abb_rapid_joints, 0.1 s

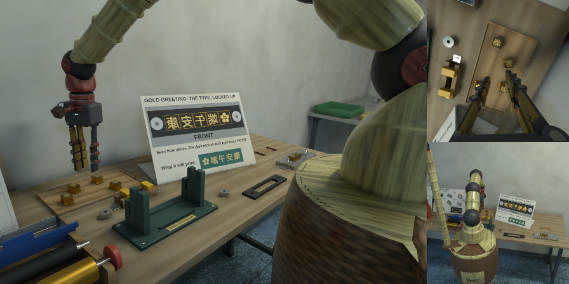R joints 0 50 21 58 0 51 80, 777 -2 892, -1 0 -100, 99 16 -1, 34. Torso joints 292. Base. Camera 95 528 1229, 44 -85 -30, -88 -48 6
MoveAbsJ [0.4,49.5,21.4,58.0,0.3,51.4,80.3], vmax, fine, tool0;
g_MoveTo 34.2;
Set_torso [292.1];
Set_base [0.0,0.0,0.0];

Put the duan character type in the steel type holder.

MoveAbsJ [-1.1,55.1,19.5,52.7,0.6,52.1,80.6], vmax, fine, tool0;
Set_base [0.1,-0.1,0.0];
